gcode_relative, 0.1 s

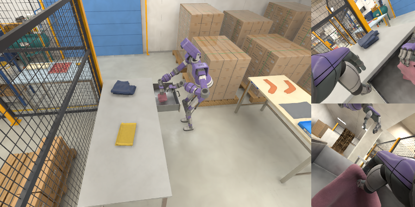R 476 11 761, 2 66 -75, 2 75 66, 6, tips 20 39 122, 21 61 126, 4 58 125, -13 53 122. L 415 219 972, 24 -9 -97, -91 33 -26, 42, tips 15 -18 124, 21 -76 126, 4 -76 126, -13 -76 122. Base. Camera 765 1831 2262, -8 -73 -68, -100 10 1

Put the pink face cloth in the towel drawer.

T1 G91 G1 X0.2 Y-8.1 Z-3.5 A-1.0 B0.0 C0.0 S0.0
T2 G91 G1 X0.0 Y0.0 Z0.0 A0.0 B0.0 C0.0 S42.3
